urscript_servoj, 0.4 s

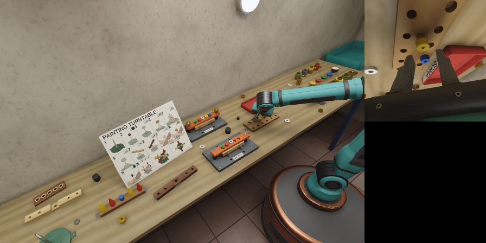R joints -90 -14 122 -34 75 109, 180 438 66, 53 0 -85, 14 99 9, 35. Base. Camera -840 478 840, 69 34 -64, 36 -93 -11
servoj([-1.5705, -0.2457, 2.1217, -0.5868, 1.3113, 1.9033])
rq_move(175)
set_base([0.000, 0.000, 0.0000])

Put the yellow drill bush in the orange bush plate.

servoj([-1.4631, -0.2361, 2.0666, -0.3431, 1.3231, 1.9295])
set_base([0.000, 0.000, -0.0001])
